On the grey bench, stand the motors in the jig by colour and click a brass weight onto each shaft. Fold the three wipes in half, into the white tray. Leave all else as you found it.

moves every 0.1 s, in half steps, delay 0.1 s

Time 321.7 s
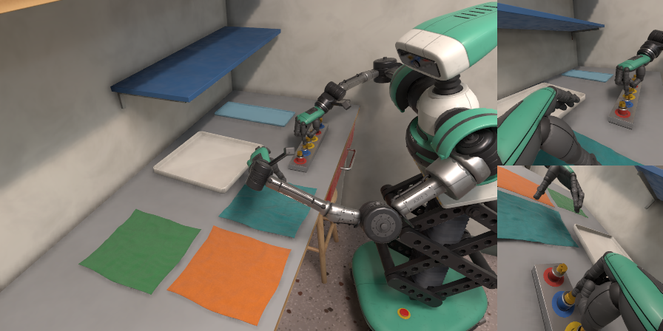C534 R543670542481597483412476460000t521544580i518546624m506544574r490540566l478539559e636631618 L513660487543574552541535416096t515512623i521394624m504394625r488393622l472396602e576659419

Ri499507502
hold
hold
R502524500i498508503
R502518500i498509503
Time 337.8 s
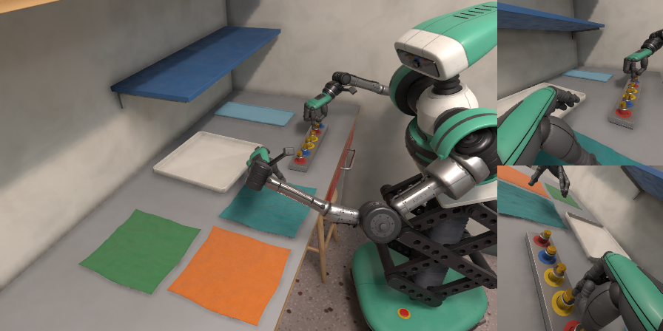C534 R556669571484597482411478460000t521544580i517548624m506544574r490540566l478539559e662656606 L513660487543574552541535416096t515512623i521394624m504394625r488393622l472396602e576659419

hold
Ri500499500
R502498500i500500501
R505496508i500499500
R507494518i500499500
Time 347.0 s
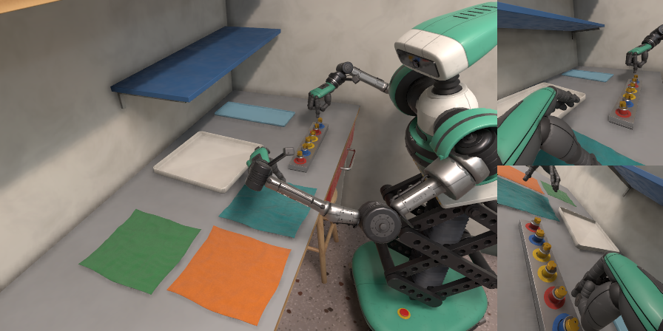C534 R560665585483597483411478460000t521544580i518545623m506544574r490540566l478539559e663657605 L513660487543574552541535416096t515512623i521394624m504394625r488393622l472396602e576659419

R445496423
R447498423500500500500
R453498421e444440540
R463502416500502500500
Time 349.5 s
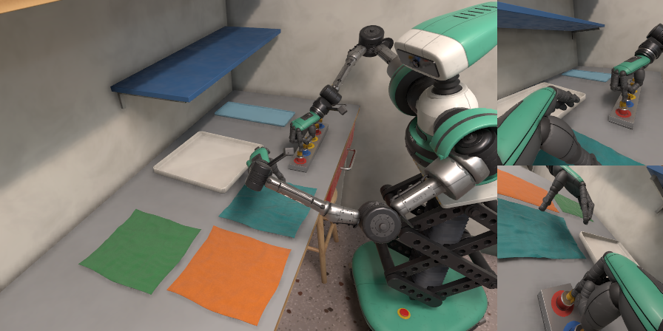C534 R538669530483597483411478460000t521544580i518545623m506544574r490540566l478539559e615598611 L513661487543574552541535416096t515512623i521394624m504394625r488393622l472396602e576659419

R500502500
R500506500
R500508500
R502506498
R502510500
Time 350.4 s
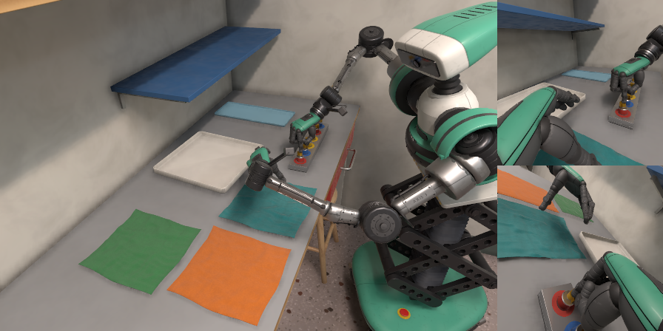C534 R538670530483597483412477460000t521544580i518545624m506544574r490540566l478539559e615599612 L513660487543574552541535416096t515512623i521394624m504394625r488393622l472396602e576659419

Ri499505501
hold
R500514502
hold
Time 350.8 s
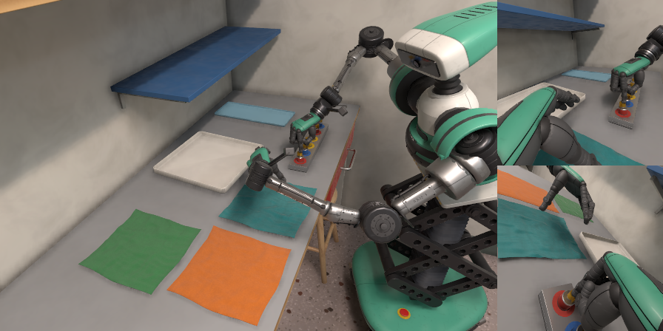C534 R538670530482597482412477460000t521544580i518545624m506544574r490540566l478539559e615599612 L513660487543574552541535416096t515512623i521394624m504394625r488393622l472396602e576659419

R500516502i499505502
R500518502
R500520502i498506502
hold
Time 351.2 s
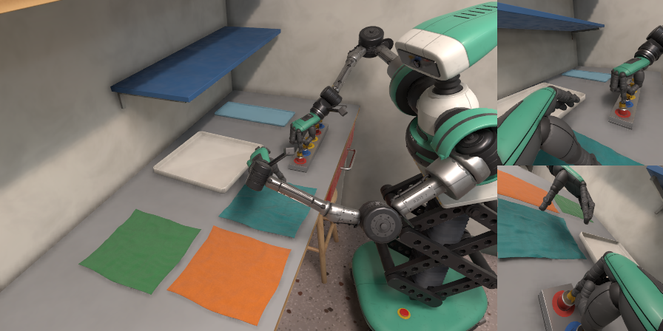C534 R538670530482597482412476460000t521544580i517546624m506544574r490540566l478539559e615599612 L513660487543574552541535416096t515512623i521394624m504394625r488393622l472396602e576659419

Ri498507502
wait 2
R500514502i498507502
R500508502i498508502
R500504500
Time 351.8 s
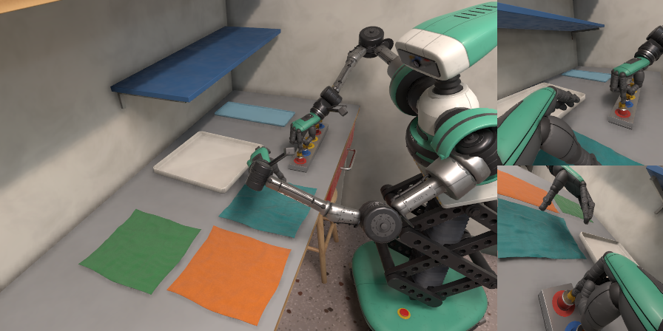C534 R538670530482597482412477460000t521544580i517547624m506544574r490540566l478539559e615599612 L513660487543574552541535416096t515512623i521394624m504394625r488393622l472396602e576659419

R498498500
R498494500i498507502
R498490500
R502490500i500499500
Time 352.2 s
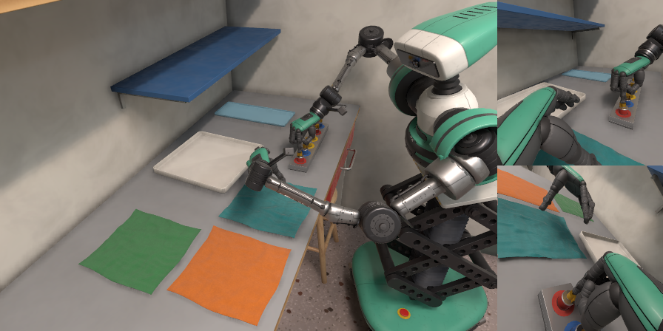C534 R537669530483597483411478460000t521544580i516552626m506544574r490540566l478539559e615598611 L513661487543574552541535416096t515512623i521394624m504394625r488393622l472396602e576659419

R502492500i501495499
hold
R500498500
hold
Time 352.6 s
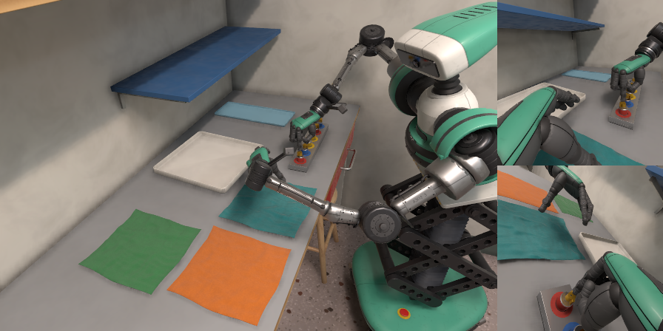C534 R538668530483597483411478460000t521544580i517547624m506544574r490540566l478539559e616598611 L513660487543574552541535416096t515512623i521394624m504394625r488393622l472396602e576659419

hold
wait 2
R500494500500502498500
R500488500502506496500
R498484500504512494500
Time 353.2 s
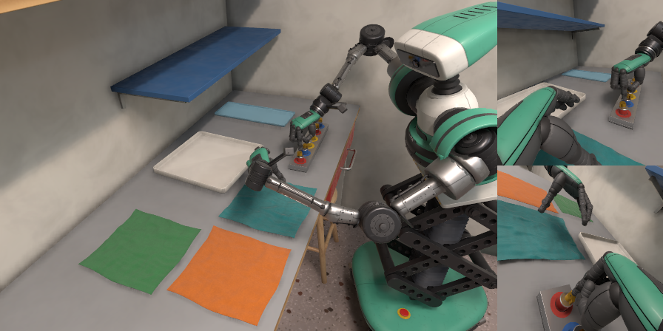C534 R538667530484597483410479461000t521544580i518547624m506544574r490540566l478539559e615597611 L513660487543574552541535416096t515512623i521394624m504394625r488393622l472396602e576659419

R498484498505518490500
R498488496507524488500
R498492496509526485500
R498496498509528483500
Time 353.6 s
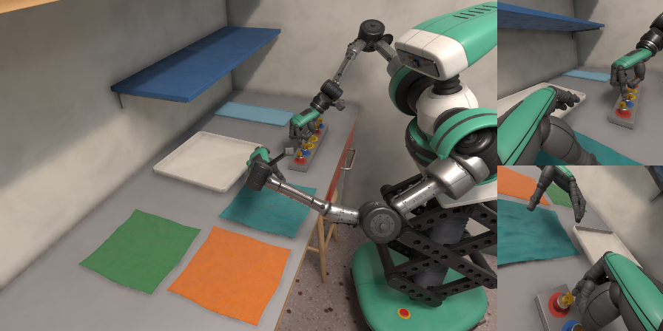C534 R537665529490599489404488474000t521544580i518547624m506544574r490540566l478539559e611590607 L513660487543574552541535416096t515512623i521394624m504394625r488393622l472396602e576659419

R496496498509530481500
R496496498509530481500
R496498498509530483500
R498498498509526485500
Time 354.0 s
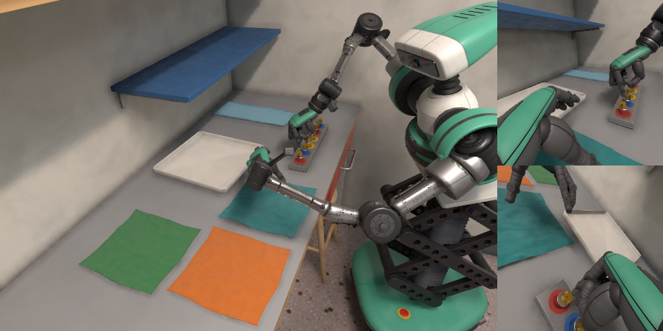C534 R537664529501600496400501494000t521544580i518547624m506544574r490540566l478539559e605583599 L513660487543574552541535416096t515512623i521394624m504394625r488393622l472396602e576659419

R498498496507522488500e472490474
R498498496505516490500
R498498500504510494500e486510495
R500498500502506498500
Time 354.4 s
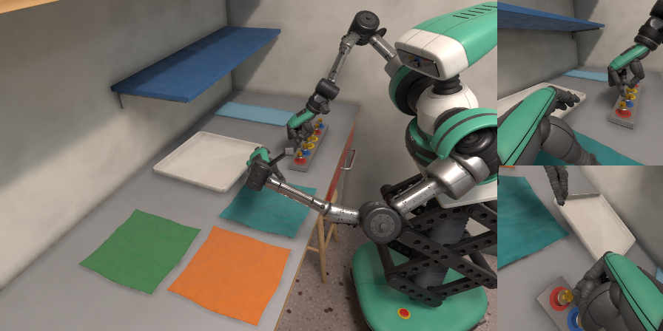C534 R537664529508600499401508507000t521544580i518547624m506544574r490540566l478539559e600582594 L513661487543574552541535416096t515512623i521394624m504394625r488393622l472396602e576659419

hold
hold
hold
R500500500
hold
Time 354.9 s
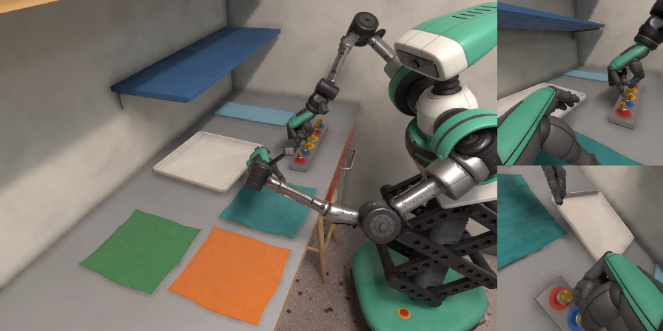C534 R537664529508600499401508508000t521544580i518547624m506544574r490540566l478539559e600582595 L513660487543574552541535416096t515512623i521394624m504394625r488393622l472396602e576659419

hold
R500500502
hold
hold
R500500500
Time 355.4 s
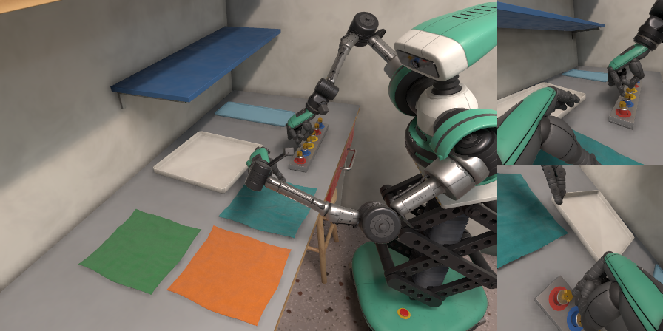C534 R537664529508600499401508508000t521544580i518547624m506544574r490540566l478539559e600583595 L513661487543574552541535416096t515512623i521394624m504394625r488393622l472396602e576659419

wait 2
Rt500500502i499504501
Rt499499516i498518504
Rt497483537i497539504
Rt495454541i497550500
Rt496448527i500543496l501500500
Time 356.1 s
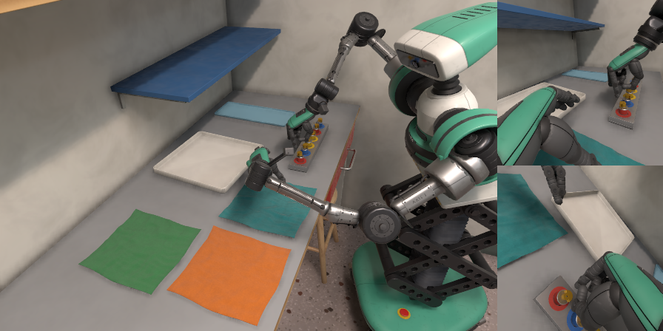C534 R537664529508600499401508508018t518529616i515581629m506544574r490540566l478539559e600583595 L513661487543574552541535416096t515512623i521394624m504394625r488393622l472396602e576659419

hold
Rt499481498i501510497
hold
hold
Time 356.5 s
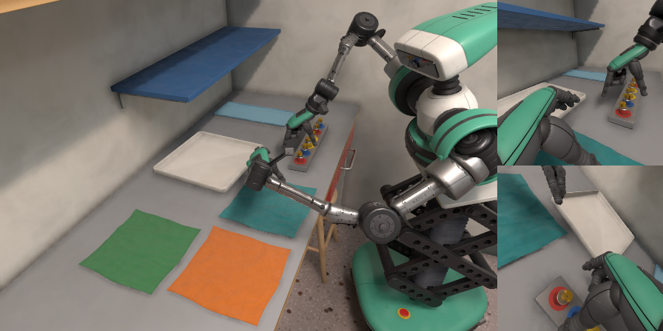C534 R537664529508600499401508508070t515489623i515603625m506544574r490540566l479539559e600583595 L513661487543574552541535416096t515512623i521394624m504394625r488393622l472396602e576659419

Rt500501500i500499500
Ri500498501
Rt500509502i500491502m501500499r500500498l500501499
R502500500t499504501i499499500m501500500r500500499l501500500
R502502500t500507502i500498501
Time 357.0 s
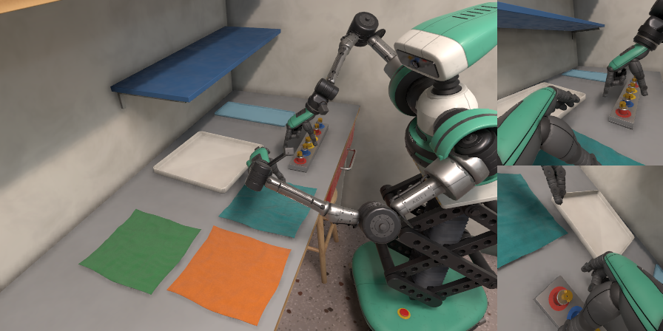C534 R537664529508600499401508508062t516493624i516597626m506544573r490540565l478539559e600583595 L513661487543574552541535416096t515512623i521394624m504394625r488393622l472396602e576659419

Rt499500500i500504499m500500501r500500501l500500501
R500502500t500501500i500500499
R500502500t500504501i500496501m500500499r500500499l500500499
R500502500t500501499i500503499m499500500r500500501l501500500
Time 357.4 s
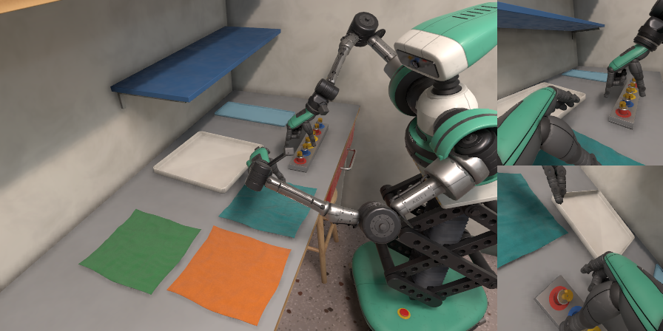C534 R537664529508600499401508508059t515496625i515595627m507544574r490540566l478539560e600583595 L513661487543574552541535416096t515512623i521394624m504394625r488393622l472396602e576659419

R500502500t500502499i500499498r500500501
R500502500t500501499i500496498m500500501r500500501
R500502500t500503500
R502502500t500505500i500499499
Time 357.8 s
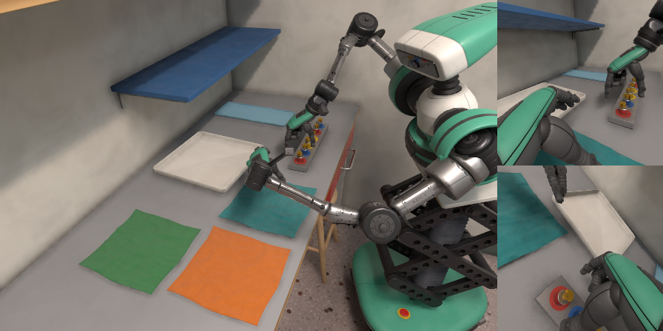C534 R537665529508600499401508508054t515499624i515591626m506544574r490540566l479539560e600583595 L513661487543574552541535416096t515512623i521394624m504394625r488393622l472396602e576659419

R502502500i500495500
R502502500t500504500i500494500
R500502500t500504500i500494500
R500502500t500505500i500495500
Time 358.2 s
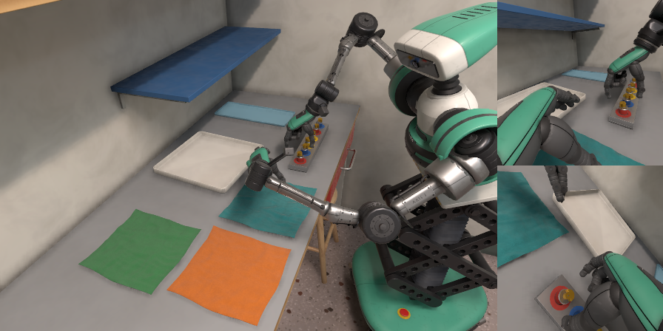C534 R537666529508600499401508508046t515504625i515585625m506544574r490540566l479539560e600583595 L513661487543574552541535416096t515512623i521394624m504394625r488393622l472396602e576659419

R500502500t500509500i500495500
R500502500t500504500i500494500m500500499r500500499l500500499
R502502500t500499500i500499500m500499500l499500500
R502502500500500498500t500502500i500496500l499500500
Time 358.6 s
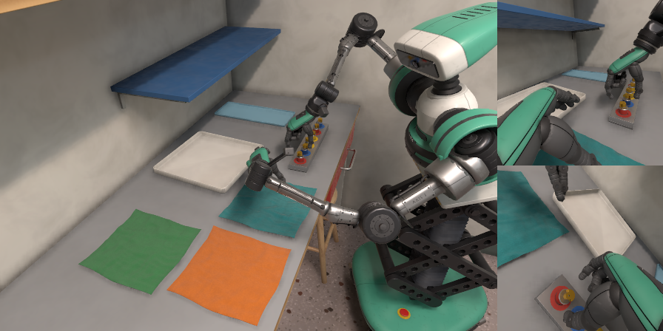C534 R537666529508600499401508508036t515511625i515579625m506544574r490540566l479539559e599583594 L513661487543574552541535416096t515512623i521394624m504394625r488393622l472396602e576659419

R502502500t500508500i500495500l500500501
R500502500t500503500i500497500l501500500
R500502500m500501500
R500502500t500503500i500497500
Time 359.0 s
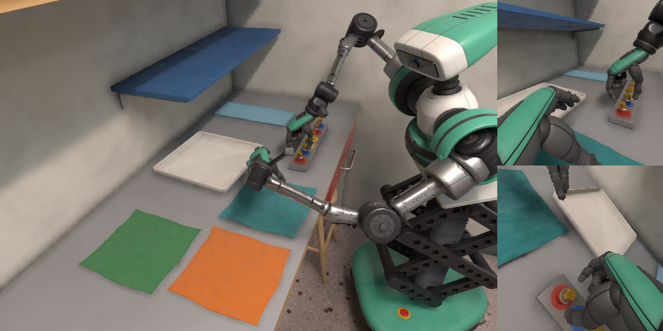C534 R537667529509600499401509508030t515514625i515576625m506543574r490540566l479539560e599583594 L513661487543574552541535416096t515512623i521394624m504394625r488393622l472396602e576659419

hold
Rt500505500
Rt500505500i500498500
Rt500501500i499500500
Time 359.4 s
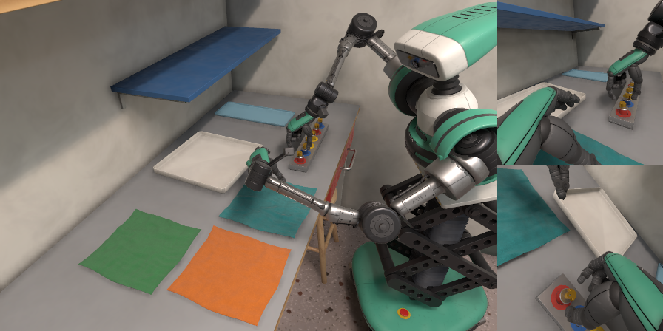C534 R537667529509600499401509508025t515518625i515573625m506544574r490540566l479539559e599583594 L513661487543574552541535416096t515512623i521394624m504394625r488393622l472396602e576659419

Rt500505499i500496499m500500499
Rt500503500i500499500m500499500
Rt500505499i501496499m500500499
Rt500499500i500502500m500500501
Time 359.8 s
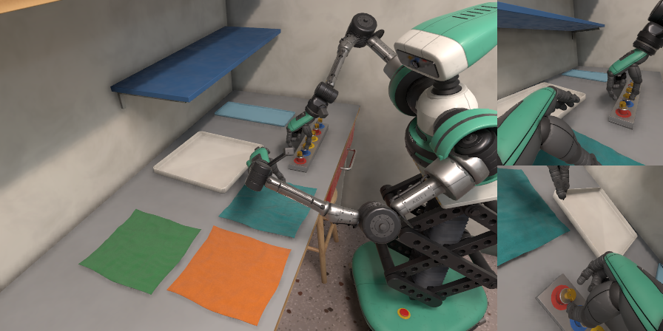C534 R537667529509600499401509508018t516523624i516570625m506543574r490540566l479539559e599583594 L513661487543574552541535416096t515512623i521394624m504394625r488393622l472396602e576659419

Rt499499500i499501500
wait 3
Rt500501500
R502500498
hold
hold
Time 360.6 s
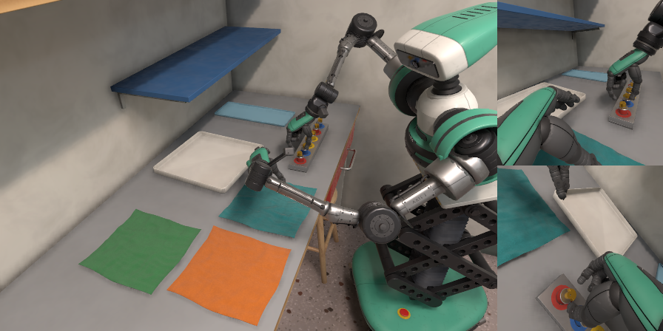C534 R537667529509600499401509508020t515523624i515572625m506544575r490540566l479539559e599583594 L513661487543574552541535416096t515512623i521394624m504394625r488393622l472396602e576659419

hold
R502506500500498502500
R502512502
R502518502e494514506
R500516500e493520509
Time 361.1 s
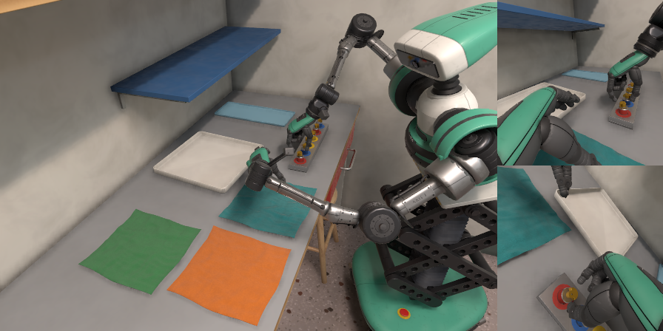C534 R537669529508600499401508507020t515523624i515572625m506544575r490540566l479539559e598585595 L513660487543574552541535416096t515512623i521394624m504394625r488393622l472396602e576659419

R500514498e491524509
R500512500e495518508
R500506500e496510504
R502504500
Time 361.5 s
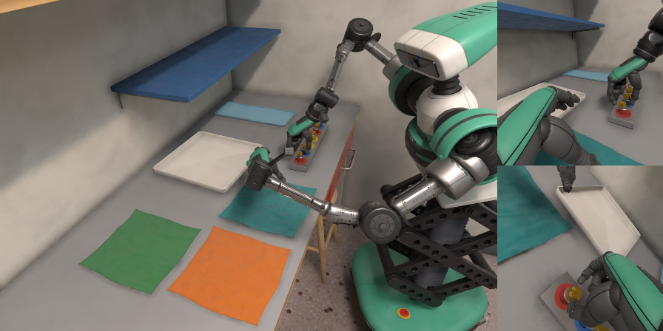C534 R537672529508600500401508507020t515523624i515572625m506544575r490540566l479539559e597588596 L513661487543574552541535416096t515512623i521394624m504394625r488393622l472396602e576659419

hold
hold
hold
Rt500505500i500496500
hold
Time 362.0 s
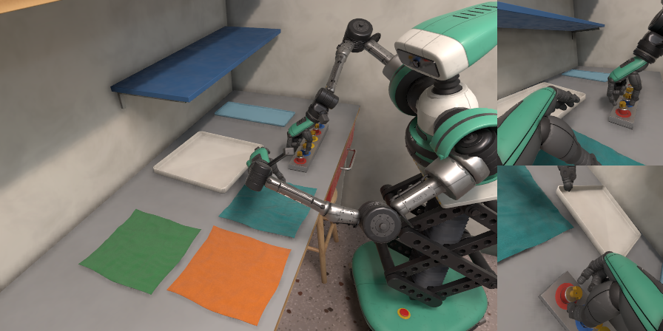C534 R537672529508600499401508507020t515523624i515572625m506544575r490540566l479539559e597588596 L513661487543574552541535416096t515512623i521394624m504394625r488393622l472396602e576659419

hold
Rt500504500i500496500
Rt500504500
Ri500496500
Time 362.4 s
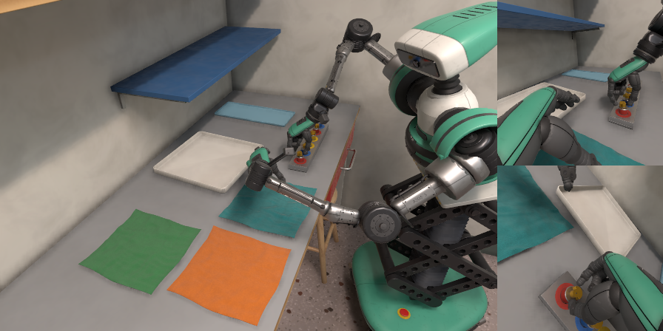C534 R537672529508600499401508507012t515528624i515567625m506544575r490540566l479539559e597588596 L513661487543574552541535416096t515512623i521394624m504394625r488393622l472396602e576659419

R500500500t500504500i500496500
Rt500504500i500496500
Rt500504500i501496500
Rt500502499i500498499m500500499
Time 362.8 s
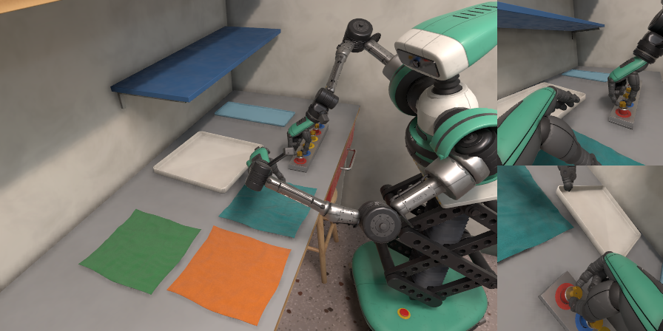C534 R537672529508600499401508507006t515532625i515564625m506544575r490540566l479539559e597588596 L513661487543574552541535416096t515512623i521394624m504394625r488393622l472396602e576659419

Rt501507498i501493498m500500498r500500499l500500499
Rt502512496i502488496m500500497r500500497l500500497
Rt501513496i502487496m500500497l501500497
Rt501514496m500500497r500500497
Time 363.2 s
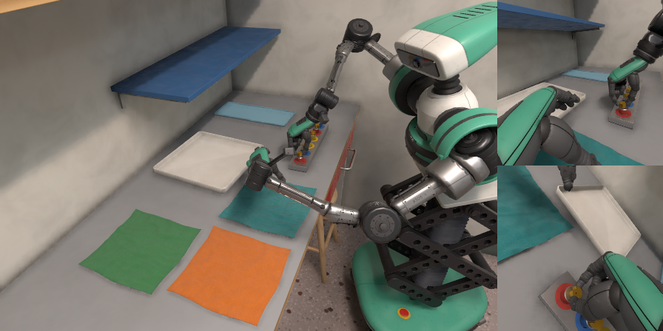C534 R537672529508600499401508507004t515533624i516562625m507544572r490540563l479539557e597588596 L513661487543574552541535416096t515512623i521394624m504394625r488393622l472396602e576659419

Rt501513496m500500497r500500497l501501497
Rm500500497
Rm500500497r500500497l500500498
Rm500500497r500501497l500500498
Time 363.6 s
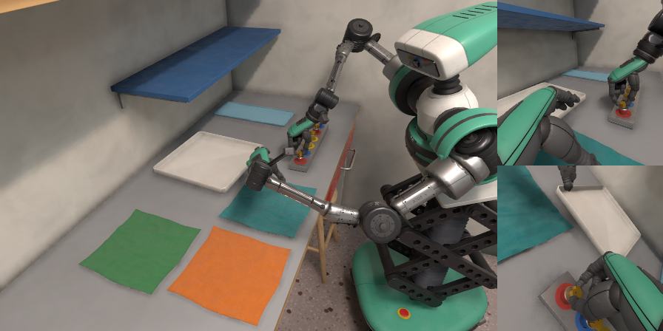C534 R537672529508600499401508507004t515534624i515562625m507544568r490540560l479540554e597588596 L513661487543574552541535416096t515512623i521394624m504394625r488393622l472396602e576659419

R500496498
Rm500500497r500501498l500501498
R500494498
R500494500m500500497r499501498
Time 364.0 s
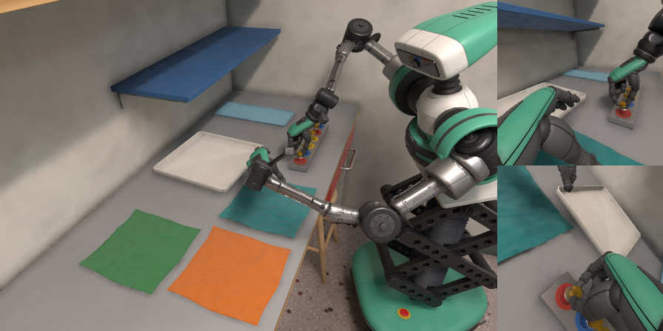C534 R537672529508600499401508507004t515534624i515562625m507544565r490541557l479540552e597588596 L513661487543574552541535416096t515512623i521394624m504394625r488393622l472396602e576659419

hold
Rm500501498r500501499l500501499
hold
Rr500502499
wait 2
R502498500500502498500
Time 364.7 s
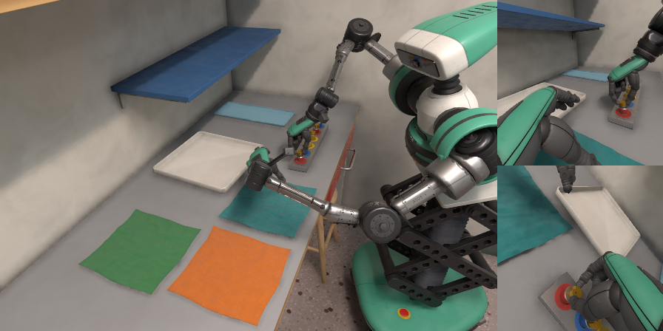C534 R537671529508600499401508507005t515534624i515562625m507545562r490543556l478542551e597588596 L513661487543574552541535416096t515512623i521394624m504394625r488393622l472396602e576659419

R502500500
R502502500
hold
R500502500
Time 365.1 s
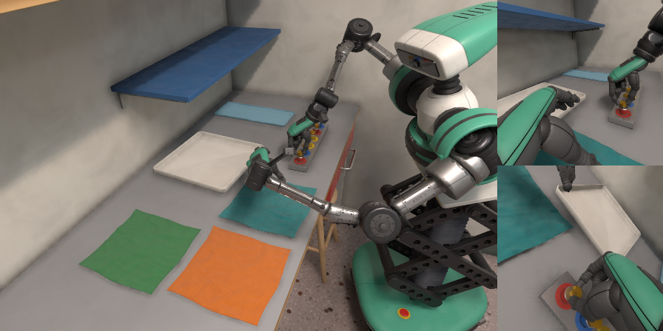C534 R537672529509600499401509508005t515534624i515562625m507545562r490543556l478542551e597588596 L513661487543574552541535416096t515512623i521394624m504394625r488393622l472396602e576659419

hold
hold
hold
R502500500498500502500t501509497i501491497
Rt500503499i500497499
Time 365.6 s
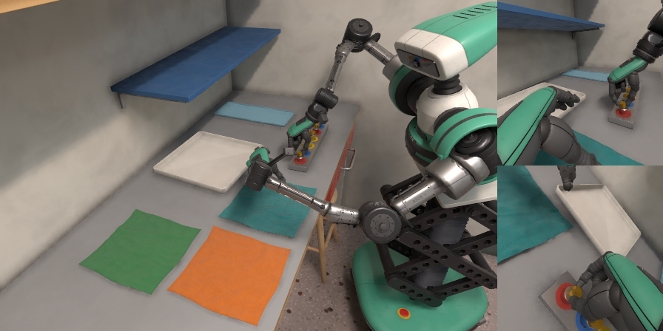C534 R537672529509600499401509508005t515534624i515562625m507545562r490543556l478542551e597588596 L513661487543574552541535416096t515512623i521394624m504394625r488393622l472396602e576659419

Rt500499500i500501500
Rt500499500i500501500
Rt500498500i500502500
Rt500498500i500502500
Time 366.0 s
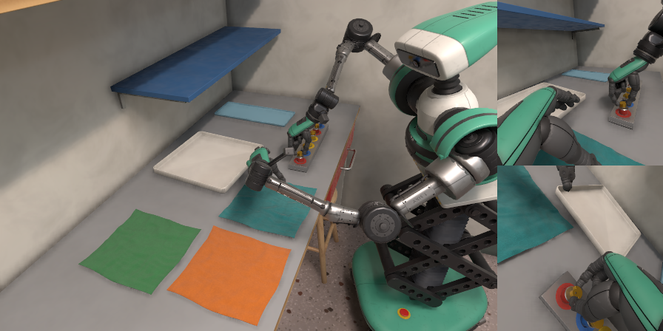C534 R537672529508600499401508508008t515532624i515564625m507545562r490543556l478542551e597588596 L513661487543574552541535416096t515512623i521394624m504394625r488393622l472396602e576659419

Rt500493500i500506500m500499502r500499501l500499501
Rt500492500m500499506r500499502l501498503
R500498500m499500507r500498506l501498505
R500494500m499500506r500499504
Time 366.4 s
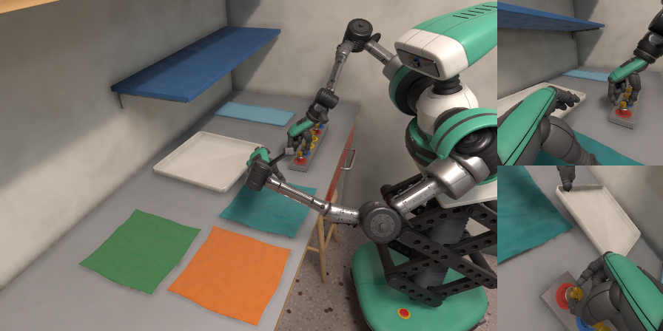C534 R537672529508600499401508508017t515525624i515570625m507544566r490542557l478540553e597588596 L513661487543574552541535416096t515512623i521394624m504394625r488393622l472396602e576659419

R500488500m500500506r500497504
R502480502500498500500m500500502r500499505l500500502
R502474504502496500500m500500502
R505474508502492502500m500500502l500500502
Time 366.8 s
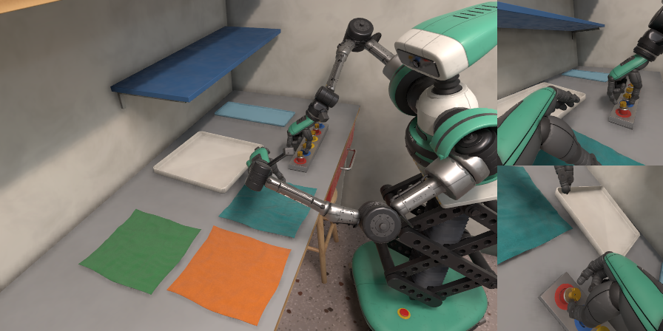C534 R538669529508600499401508507019t515523624i515571625m506544572r490540564l479539557e599587597 L513661487543574552541535416096t515512623i521394624m504394625r488393622l472396602e576659419

R507476516500488502500m500500502l500500502
R514484525498480504500m500500502r500500501
R518490535498474506500
R523498539498470506500
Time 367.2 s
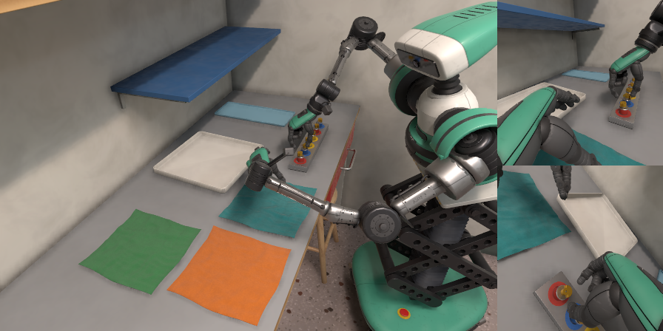C534 R539665533506600500400506497019t515523624i515571625m506544574r490540566l478539559e606590604 L513661487543574552541535416096t515512623i521394624m504394625r488393622l472396602e576659419

R523500539498468506500l501500501
R520504535498470506500
R518506531500474506500
R511508521500482504500
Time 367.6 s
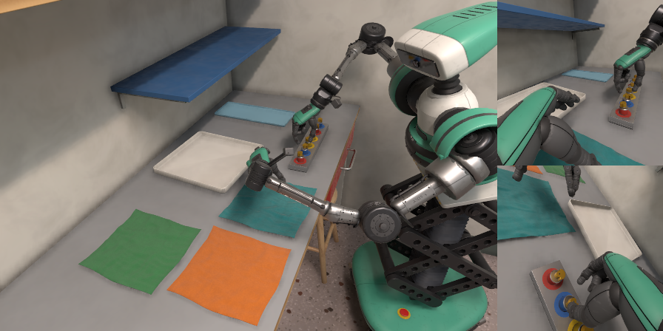C534 R543666541502600500403502476019t515523624i515571625m506544574r490540566l479539560e618599613 L513661487543574552541535416096t515512623i521394624m504394625r488393622l472396602e576659419

R507506512500490502500
hold
hold
R500500500500500500500
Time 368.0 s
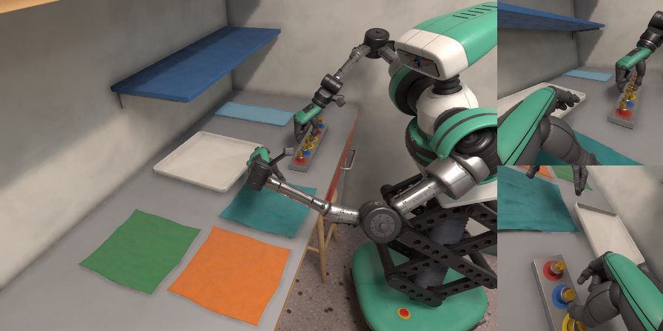C534 R544667543500600500405500470019t515523624i515571625m506544574r490540566l479539560e621601614 L513661487543574552541535416096t515512623i521394624m504394625r488393622l472396602e576659419

R500508500
R500514500
R502518500
R502516500
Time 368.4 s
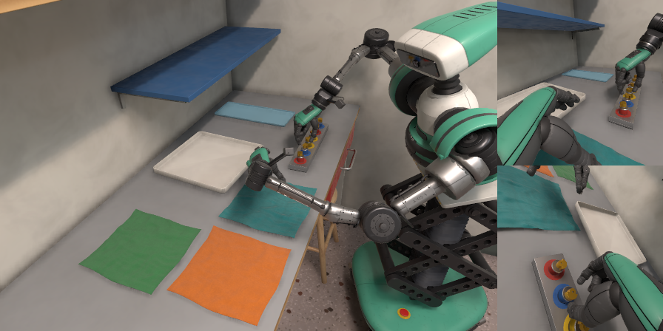C534 R544669543500600500405500470019t515523624i515571625m506544574r490540566l479539560e620602614 L513661487543574552541535416096t515512623i521394624m504394625r488393622l472396602e576659419

R500514500
R500512500
R500508500
hold
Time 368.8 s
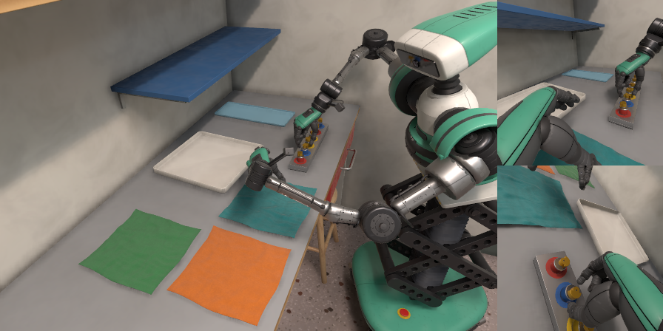C534 R544672543500600500405500470019t515523624i515571625m506544574r490540566l479539560e620602614 L513661487543574552541535416096t515512623i521394624m504394625r488393622l472396602e576659419

hold
R500500500t500502500i500499500
Rt500504500i500497500
hold
Rt500504500i500496500
Rt500503500i500496500
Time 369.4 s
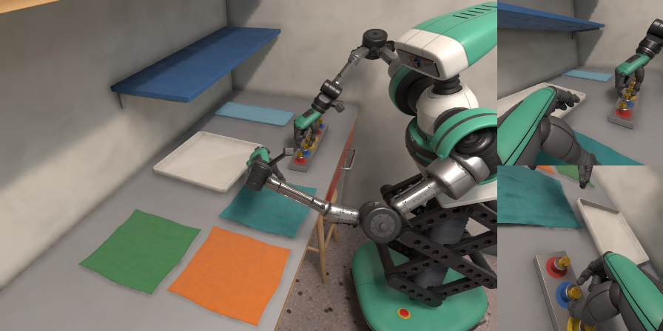C534 R544672543500600500405500470014t515526624i515568625m506544574r490540566l479539560e620602614 L513661487543574552541535416096t515512623i521394624m504394625r488393622l472396602e576659419

Rt500503500
Rt500503500i500496500
Rt500503500i500496500
Rt500503500i500496500
